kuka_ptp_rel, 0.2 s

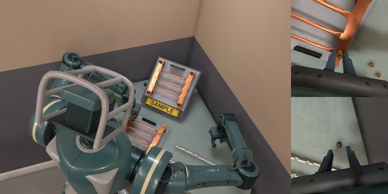R joints 77 60 -96 84 -95 72 -11, 488 -383 59, 1 0 -100, 59 -81 0, 36. L joints 93 27 -117 108 84 -64 -89, 396 90 65, 1 -1 -100, -17 99 -1, 19. Torso joints 483. Base. Camera -228 -315 1178, 56 28 -78, 47 -88 2

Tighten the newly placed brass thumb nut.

L: PTP_REL {A1 0.82, A2 -0.21, A3 -1.01, A4 -0.15, A5 1.02, A6 1.11, A7 -25.81}
L: GRIP(0.0)
